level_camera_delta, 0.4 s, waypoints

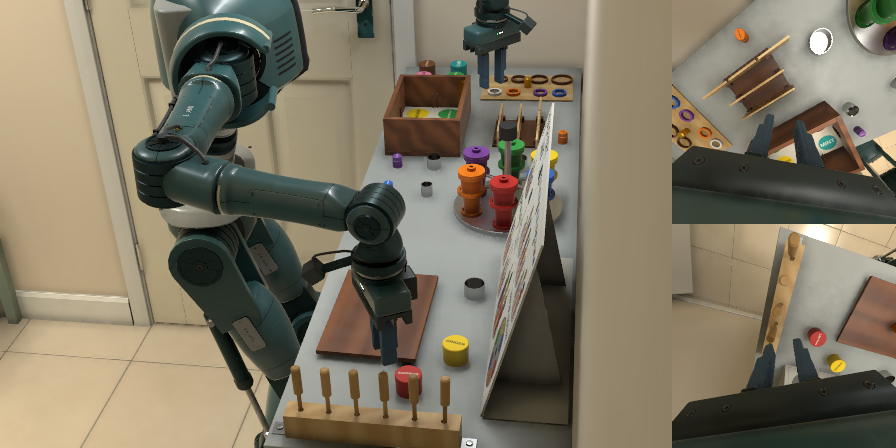R -2 862 1105, 0 100 1, -28 -1 96, 26. L 250 868 1967, 0 100 0, -84 0 -55, 29. Base. Camera 1009, -4 52 86, 100 8 0

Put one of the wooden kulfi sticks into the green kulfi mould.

R498500481499500500500 L500500500 B500500500
